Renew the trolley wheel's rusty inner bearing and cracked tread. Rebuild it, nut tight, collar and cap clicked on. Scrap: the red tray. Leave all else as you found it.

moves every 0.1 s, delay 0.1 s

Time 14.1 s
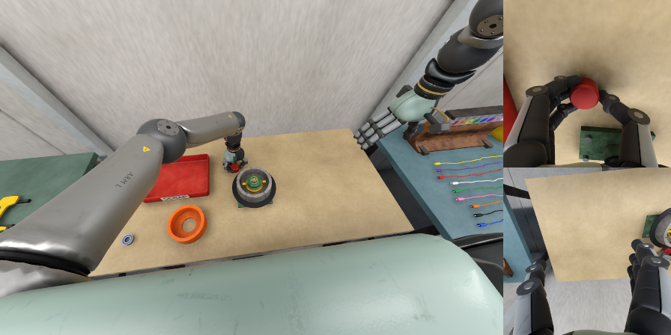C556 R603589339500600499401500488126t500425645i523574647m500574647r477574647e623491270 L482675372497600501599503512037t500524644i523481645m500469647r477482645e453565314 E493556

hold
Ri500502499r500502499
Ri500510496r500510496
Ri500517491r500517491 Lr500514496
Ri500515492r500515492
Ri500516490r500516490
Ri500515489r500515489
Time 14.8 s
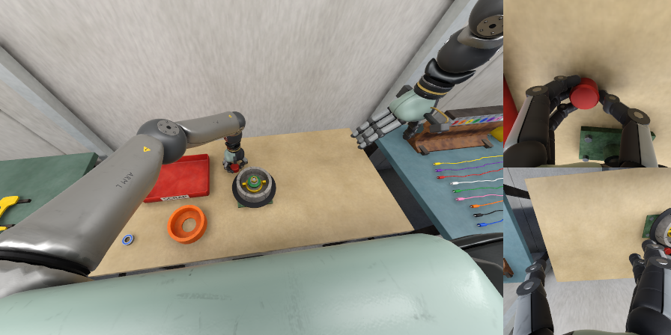C556 R603589339500600499401500488126t500425645i523588640m500574647r477588640e623491270 L482675372497600501599503512037t500524644i523481645m500469647r477481645e453565314 E493556

hold
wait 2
L499500498t500480493i500508498m500517496r500507498
L499499498t500501500i500501500m500501500r500501500
Li500499500m500499500r500499500
hold
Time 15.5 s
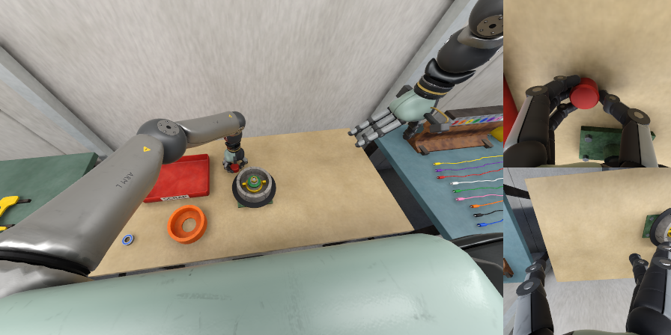C556 R603589339500600499401500488126t500424645i523601631m500574647r477601631e623491270 L482675372497600501599503512039t500525644i523481646m500469647r477481646e453565314 E493556

Lt500499500i500499500m500499500r500499500
Lt500500499i500499500m500499500r500499500
Lt500504500i500495500m500496500r500494500
L499498498t500509500i500486500m500492499r500485500
L499494498t500513500i500481500m500490499r500482500
L499487498t500510501i500487501m500493500r500487501
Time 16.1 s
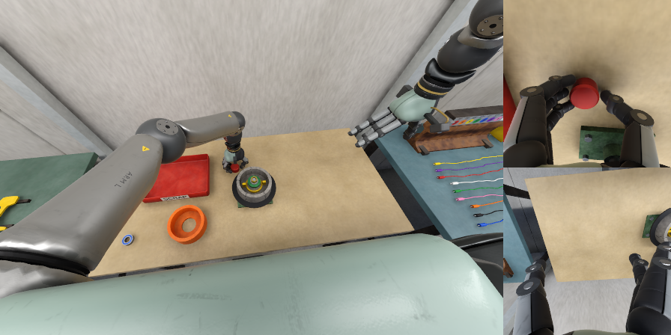C556 R603589339500600499401500488126t500424645i523601631m500574647r477601631e623491270 L482674372497600501599503512052t500532644i523471646m500462647r477471646e453565314 E493556

L498477498m500498500r500494500
L499467498i500499500m500501500r500499500
L498459498t500501500m500502500
L496455499m500503500
L482465504m500503500
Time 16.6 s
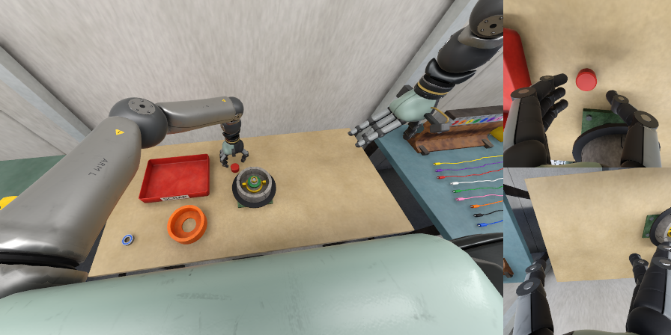C556 R603589339500600499401500488126t500424645i523601631m500574647r477601631e623491270 L481658372497600501599503512063t500539645i523462646m500459647r477462646e446554316 E493556

L468478508m500503500
L462493510
L464501510
L473503507
L485502503
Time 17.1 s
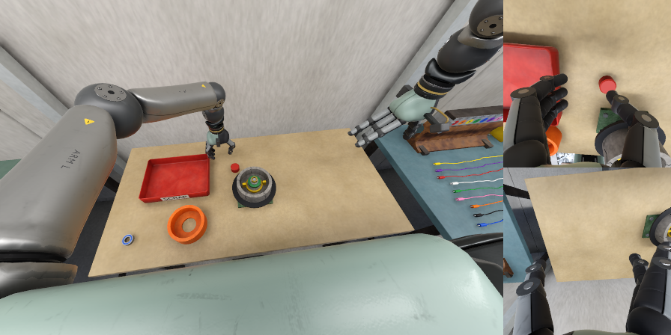C556 R603589339500600499401500488126t500424645i523601631m500574647r477601631e624491270 L464652378497600500599503512060t500539645i523462646m500462647r477462646e436547317 E493556

L493500500
hold
hold
hold
L499500499
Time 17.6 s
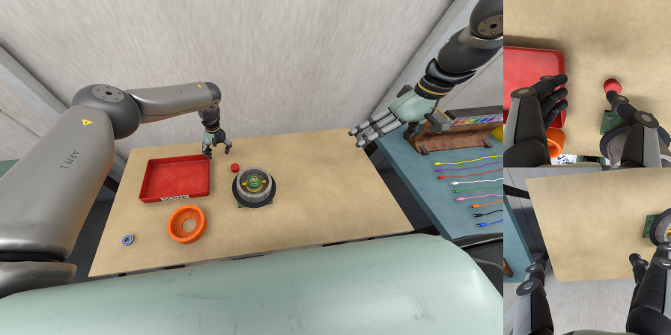C556 R603589339500600499401500488126t500424645i523601631m500574647r477601631e623492270 L463652378497600500599503512060t500539645i523462646m500462647r477462646e435548317 E493556

hold
hold
hold
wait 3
R501500498500501501500
R503501497500502502500
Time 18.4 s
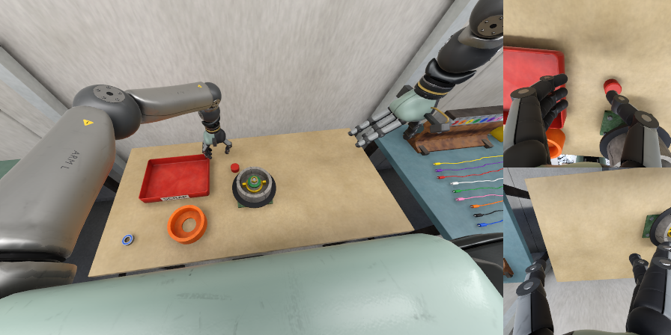C556 R603589339500600499401500488126t500424645i523601631m500574647r477601631e623491270 L463652378497600500599503512060t500539645i523462646m500462647r477462646e435548317 E493556

R505502495501502502500
R506503494501502503500
R506505493501503505500
R506507493501504506500
R507509492500504506500
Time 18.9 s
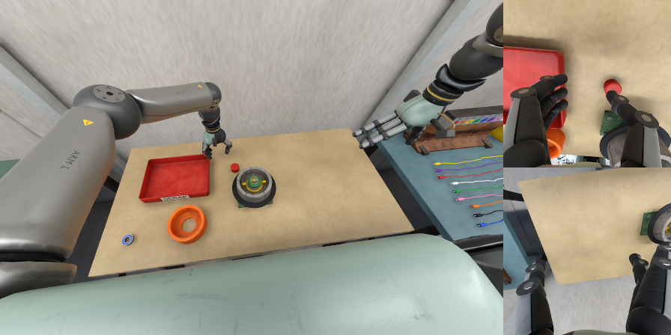C556 R606592337492600501401492493126t500424645i523601631m500574647r477601631e628496266 L463652378497600500599503512060t500539645i523462646m500462647r477462646e435548317 E493556

R506512492500504507500
R503514491500504508500
R501517491500504509500
R497520491500503510500e517532492
R492522491500503511500e517537493
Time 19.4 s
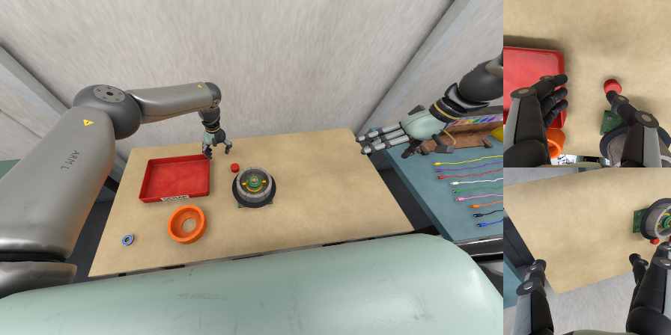C556 R608601333475597502403475501126t500424645i523601631m500574647r477601631e638511258 L463652378497600500599503512060t500539645i523462646m500462647r477462646e435548317 E493556

R487524492500502512500e515540496
R480526494499500513500e513542500
R473527495499499514500e509544505
R467527496499497514500e508546506
R459526498499495514500e504550513
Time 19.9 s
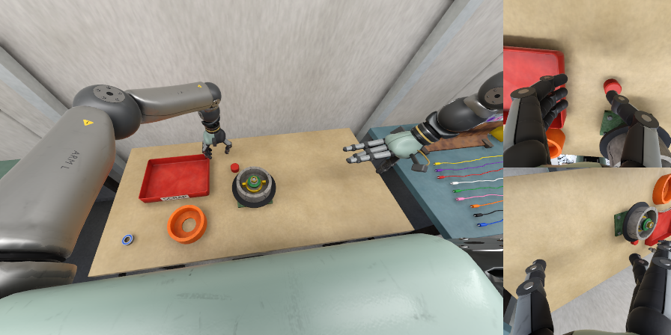C556 R597614331454589501411454502126t500424645i523601631m500574647r477601631e644528257 L462652378497600500599503512060t500539645i523462646m500462647r477462646e435548317 E493556

R452524499499494514500
R444522499499492514500e496551523
R439518499499489513500e490547529
R433513500500487512500e484544535
R431509498500486511500e480538538
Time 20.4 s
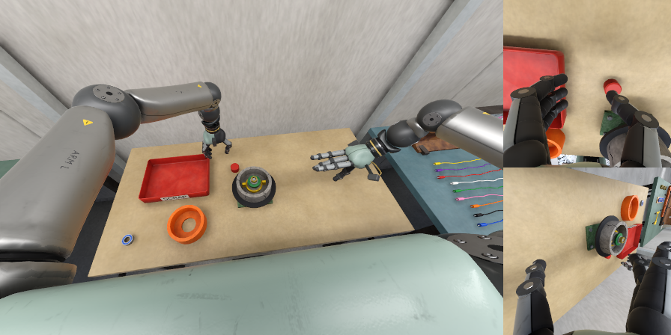C556 R568626331433574490427432490126t500424645i523601631m500574647r477601631e643553267 L462652378497600501599503512060t500539645i523462646m500462647r477462646e435547317 E493556

R428506495501484510500e475533542
R429501493502482508500e471526544
R429498489502480507500e465519549
R433496486503479505500e461511550
R437495484504478502500e458502549
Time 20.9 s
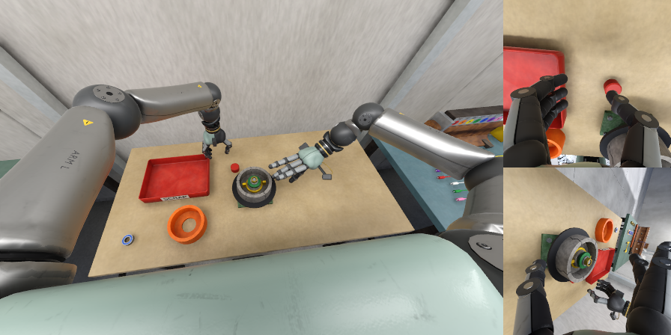C556 R529628327429562467447422467126t500424645i523601631m500574647r477601631e629570290 L463652378497600500599503512060t500539645i523462646m500462647r477462646e435548317 E493556

R443495481505478500500e455495548
R450495480506478498500e453490544
R457496479507478496500e451483541
R464498479509478495500e450476538
R473501482509479493500e450469533
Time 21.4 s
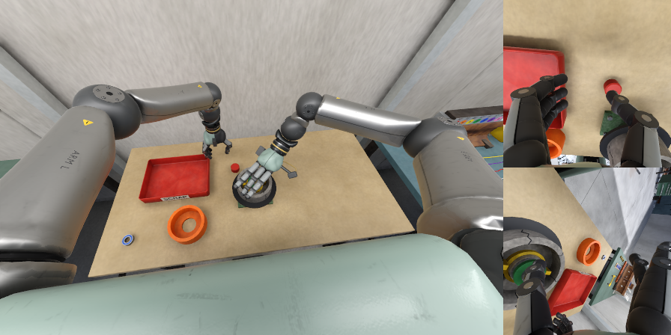C556 R502626317450569448465428440126t500424645i523601631m500574647r477601631e605566315 L463652378497600500599503512060t500539645i523462646m500462647r477462646e435548316 E493556

R481502485510479491500e449465528
R488503490511480490500e450464521
R494504494511482489500e451462517
R500504498512483488500e453461511
R505503503512484487500e454463506
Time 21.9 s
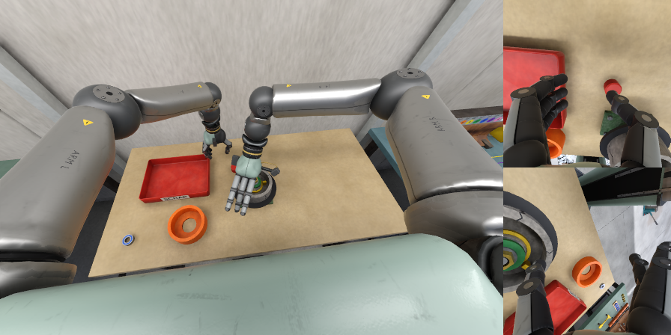C556 R496629312487587452483450415126t500424645i523601631m500574647r477601631e574543330 L463652378497600500599503512060t500539645i523462646m500462647r477462646e436548316 E493556

R508502508512486487500e455463501
R511500513513488487500e458464497
R514498516513489487500e461466494
R515496518512490487500e464470492 L500499498
R515494519512491488500e467473490
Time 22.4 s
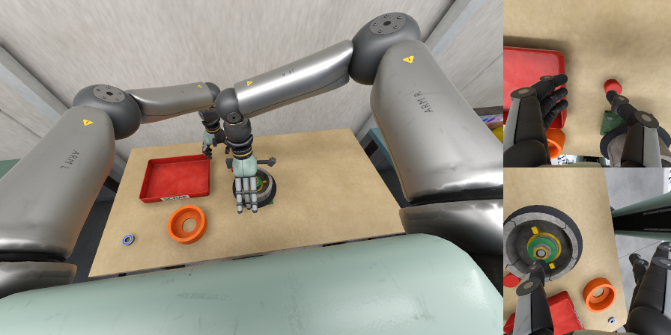C556 R503630320519594473494474404126t500424645i523601631m500574647r477601631e553524328 L463652378497600500599503512060t500539645i523462646m500462647r477462646e436548316 E493556

R515492519511492489500e470474488
R514490519510493489500e472478488
R513490519510495490500e476481488
R512490517509495492500e480485489
R511490515507496493500e483488490
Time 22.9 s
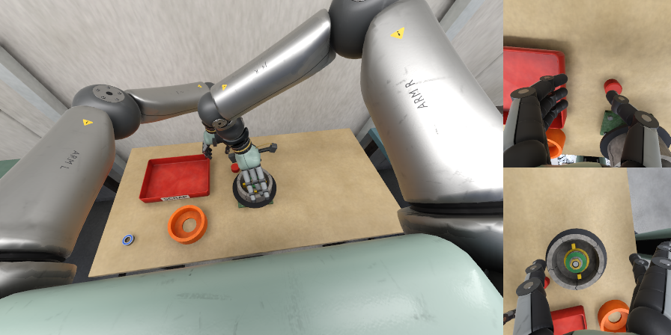C556 R511625332539592494504492400126t500424645i523601631m500574647r477601631e540512322 L463652378497600500599503512060t500539645i523462646m500462647r477462646e436548317 E493556

R509490512506497494500e486491492
R507491509505498495500e488493493
R505494506504499497500e491495495
R503496504502499498500
R502498501
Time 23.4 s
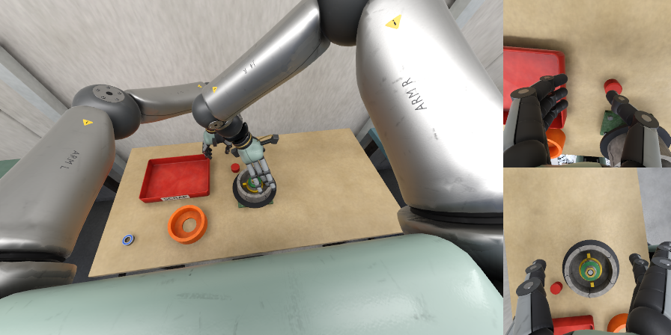C556 R515622337546589503507500400126t500424645i523601631m500574647r477601631e535508319 L463652378497600500599503512060t500539645i523462646m500462647r477462646e436548317 E493556

R501499499
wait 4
R501499498
hold
R501499498
hold
hold
R500506499501500500500t500501500
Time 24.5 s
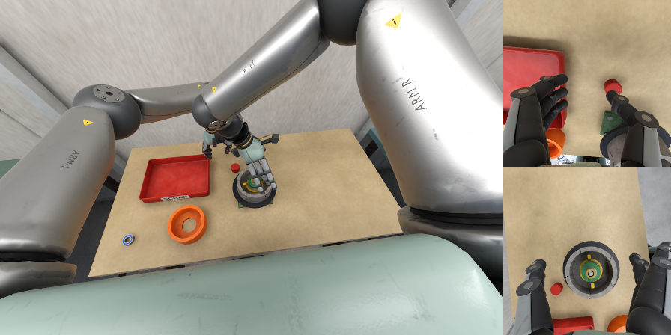C556 R515621337547588503507499400126t500424645i523601631m500574647r477601631e535507318 L463652378497600500599503512060t500539645i523462646m500462647r477462646e436548316 E493556

R500514499t500504500m500496500
R500525499t500507500m500493500
R500532500t500509500m500490500
R501528499t500510500m500490500
R501519499t500509500m500490500
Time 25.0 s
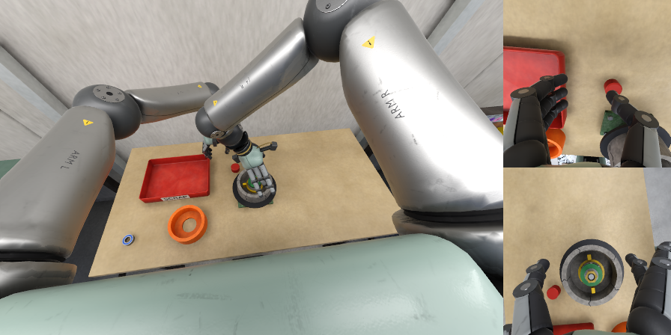C556 R515632337547588503507500400117t500431645i523601631m500566647r477601631e532515321 L463652378497600501599503512060t500539645i523462646m500462647r477462646e436548317 E493556

R501509498t500508499m500490499
Rt500506499m500489499
Rt500506500m500489500
Rt500507500m500489500
Rt500508500m500489500
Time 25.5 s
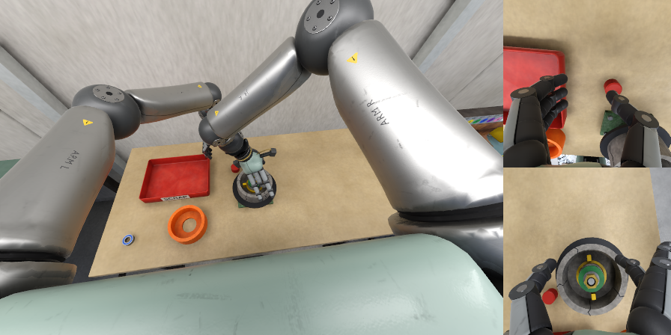C556 R515637337547588504507500400090t500443645i523601631m500550646r477601631e531519322 L463652378497600501599503512060t500539645i523462646m500462647r477462646e436548317 E493556

Rt500509500m500489500
Rt500509500m500489500
Rt500509500m500488500
Rt500509500m500488500
Rt500509500m500488500
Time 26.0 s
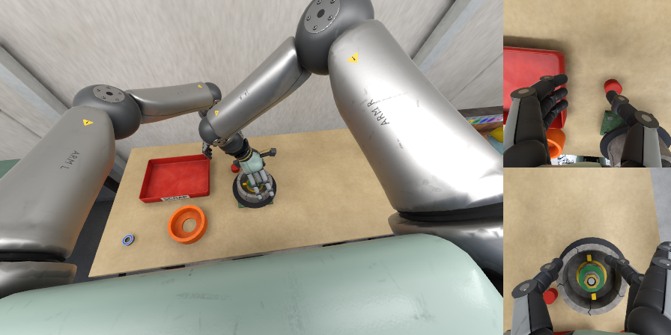C556 R515637337547588503507500400062t500454645i523601631m500533647r477601631e532519322 L463652378497600500599503512060t500539645i523462646m500462647r477462646e436548316 E493556

Rt500509500m500490500
Rt500510500m500495500
Rt500511500m500497500
Rt500512499
Rt500512499
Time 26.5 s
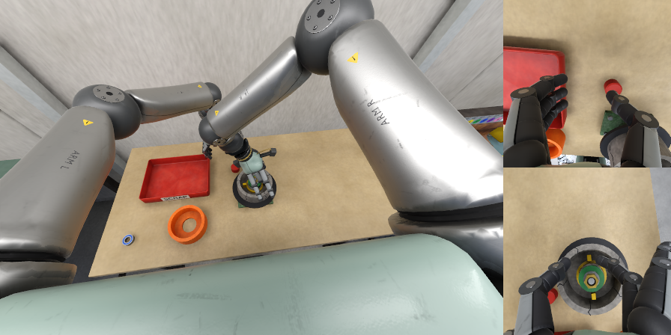C556 R515637337547588503507500400036t500467645i523601631m500521647r477601631e532519322 L463652378497600500599503512060t500539645i523462646m500462647r477462646e436548316 E493556

Rt500507498i500501499m500489497r500501499
Rt500501500i500502498m500499500r500502498
Rt500501500
Rt500506499i500501499m500494498r500501499
Rt500519493i500499501m500474487r500499501
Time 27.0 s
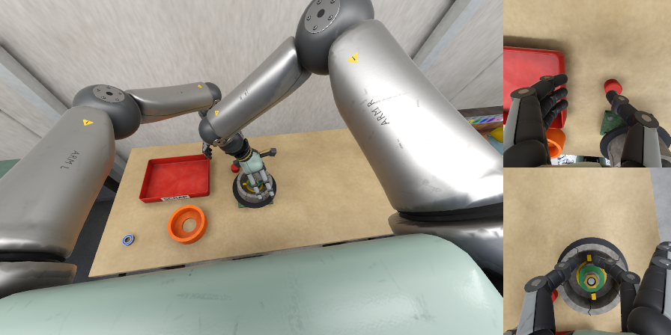C556 R515637337547588503507500400024t500476644i523601631m500517646r477601631e532519322 L463652378497600500599503512060t500539645i523462646m500462647r477462646e436548316 E493556

Rt500500501i500502498m500503501r500502498
Rt500498502i500503497m500511504r500503497
Rt500493503m500516506
Ri500504497r500504497
R501502499m500503501
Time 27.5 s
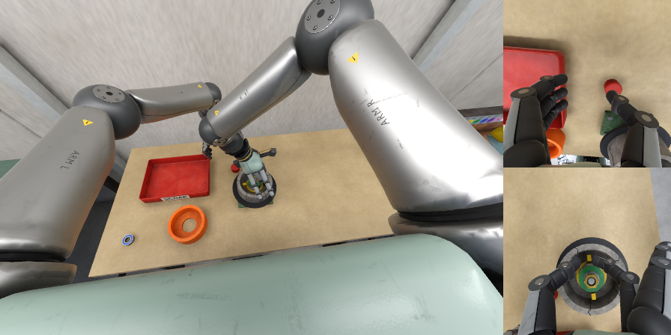C556 R515637337547588503507500400018t500481644i523600632m500516646r477600632e532519322 L463652378497600501599503512060t500539645i523462646m500462647r477462646e436548316 E493556

R501506499500499500500i500502498r500502498
R501514498500497500500
R501521497500496500500
R501524497500497500500e499525506
R501523498501498500500e500526506
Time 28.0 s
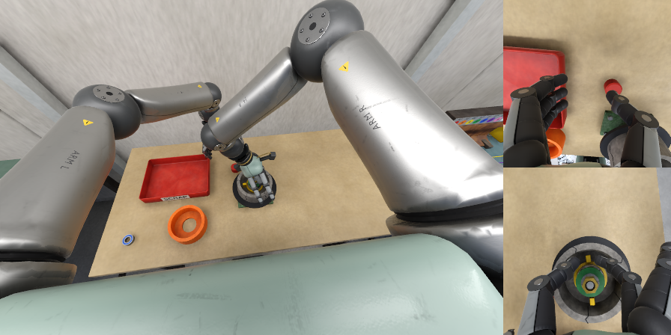C556 R515643336547588505511500401023t500479645i523602629m500519647r477602629e530523323 L463652378497600501599503512060t500539645i523462646m500462647r477462646e436548317 E493556

R502518498
R501512499
R500506499
hold
hold
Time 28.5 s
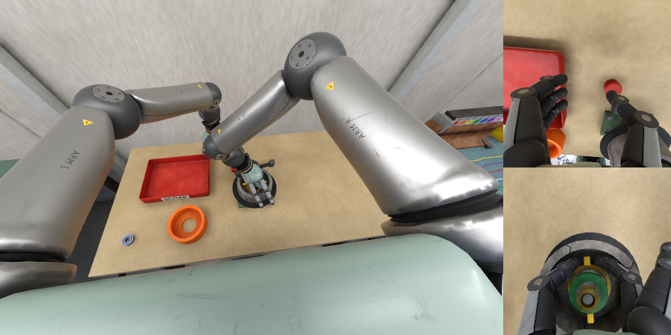C556 R516652336547588506512501401023t500479645i523602629m500519647r477602629e530532324 L463652378497600500599503512060t500539645i523462646m500462647r477462646e436548316 E493556

hold
R501499499
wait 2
Rm500499500
Rt500504500m500495500
hold
Rt500505500m500494500
Rt500505500m500494500
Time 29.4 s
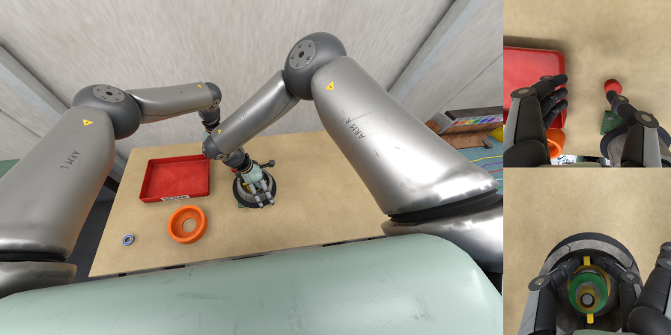C556 R516652336547588506512501401017t500481645i523602629m500516647r477602629e530532324 L463652378497600500599503512060t500539645i523462646m500462647r477462646e436548316 E493556

Rt500505500m500494500
Rt500505500m500494500
Rt500505500m500499499
Rt500509496i500499501m500484492r500499501
Rt500523487i500494505m500464476r500494505
Rt500533477m500451458
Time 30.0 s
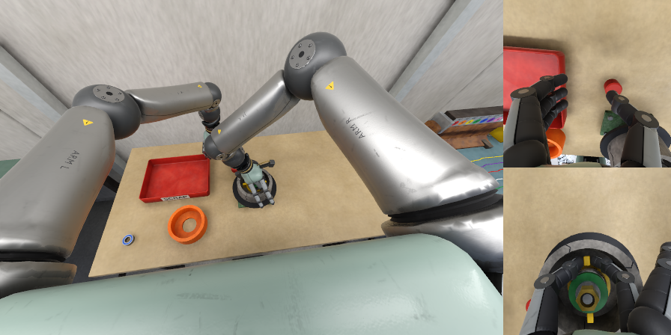C556 R516652336547588506512501401006t500487645i523602629m500511647r477602629e530532324 L463652378497600501599503512060t500539645i523462646m500462647r477462646e436548316 E493556

R500497499t500534476i500494505m500451456r500494505
R500493499i500494505m500451457r500494505
R501490499i500493505r500494505
R501489498t500532478i500493505m500450456r500493505
R501488498i500495504
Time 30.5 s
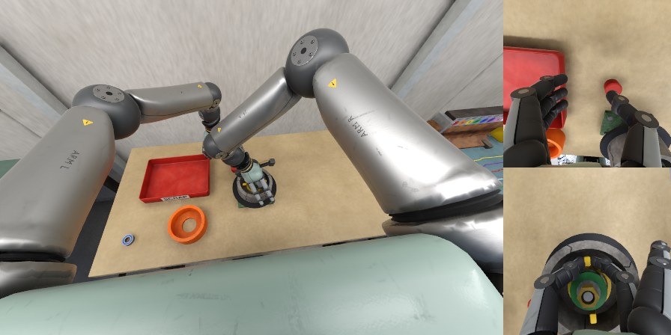C556 R516650336547588506512501401002t500490643i523593637m500510646r477594636e530530324 L463652378497600500599503512060t500539645i523462646m500462647r477462646e436548316 E493556

R501486499i500494503
R501478499i500498501r500497502
R501469499i500501499r500496502
R508468504500499500500
R518472512499497500500
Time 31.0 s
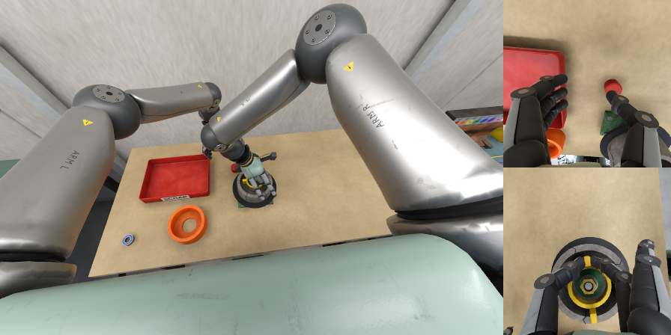C556 R516639336547588507512501401002t500490643i523584643m500510646r477587641e533522323 L463652378497600500599503512060t500539645i523462646m500462647r477462646e436548316 E493556

R529484520499495500500i500505497r500496502
R536498527500494500500e523492503
R540506531500493500500
R540508531500492500500r500497501
R540509530501492500500e535513509
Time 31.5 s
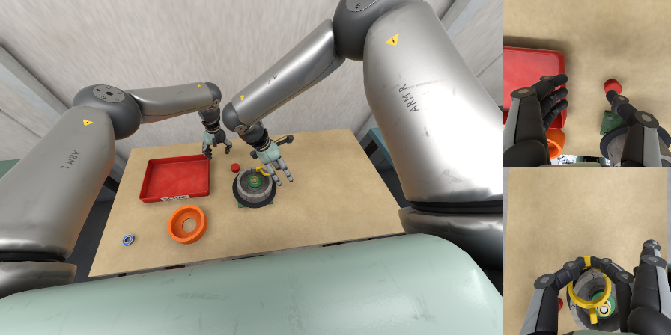C556 R531633348546588510522500402002t500490643i523588641m500510646r477582643e546515324 L463652378497600501599503512060t500539645i523462646m500462647r477462646e436548316 E493556

R539511529501493500500r500497501e540521510
R537518527500493500500e536526509
R534526525500494499500e533533508
R526536519501495499500e525544508
R516544511501497500500e517548506
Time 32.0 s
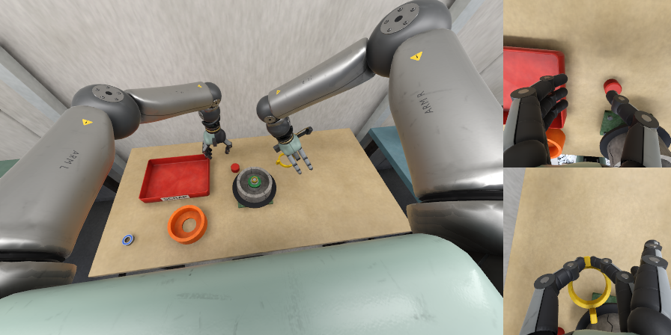C556 R552643364544588516535500406002t500490643i523589640m500510646r477579645e565526329 L463652378497600501599503512060t500539645i523462646m500462647r477462646e435547316 E493556

R507544505e506545504
R501540501500499500500e501543502 Le505502501
R499530499e500535500
R499519498e496521500
R499508498
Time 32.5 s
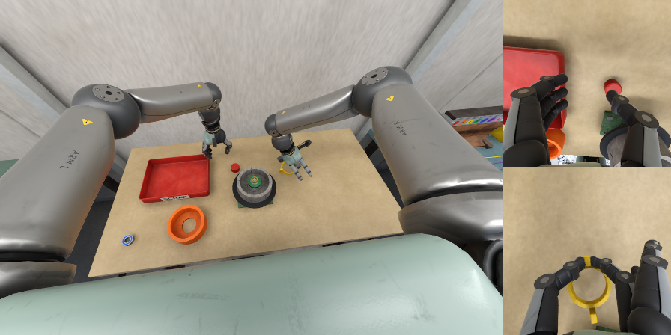C556 R557665368544588517537499407002t500490643i523589640m500510646r477578645e570548330 L463652378497600500599503512060t500539645i523462646m500462647r477462646e435547316 E493556

hold
hold
R499499499
hold
hold
hold
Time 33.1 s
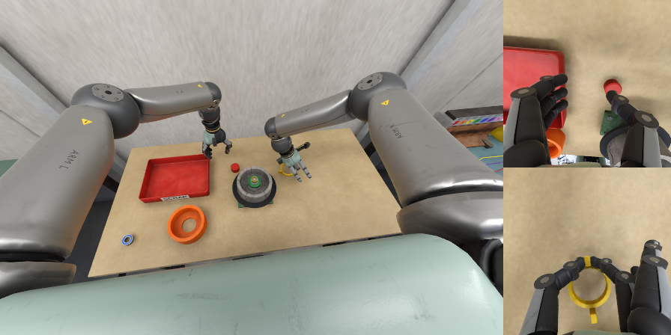C556 R556667368543588518538500407002t500490643i523589640m500510646r477578645e570550330 L463652378497600500599503512060t500539645i523462646m500462647r477462646e435547316 E493556

hold
hold
R499498499
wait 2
R500501499499500500500
R500503500498500499500
R499507501496500498500
R498510502495500498500
